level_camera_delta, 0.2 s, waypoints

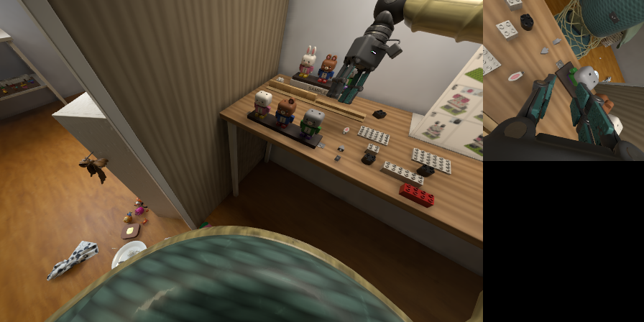R 316 257 492, -36 86 -38, -93 -37 5, 38. Base. Head 15 50. Camera 1158, 0 77 64, 100 0 0

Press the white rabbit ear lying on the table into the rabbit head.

R539512503469528500500 B500500500 E500500
